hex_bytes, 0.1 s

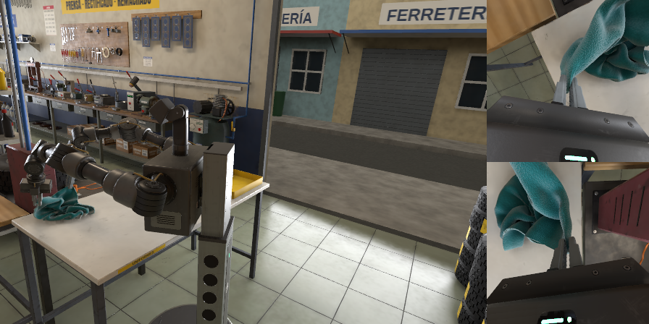R -872 643 1476, -20 97 -14, -91 -13 40, 7. L -897 643 1261, -20 96 18, 92 12 37, 8. Base. Camera 757, 2 29 96, 100 -7 0

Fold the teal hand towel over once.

80D7EF77C7F47C9785EE77F081177080A7CA8A4EE1800800800
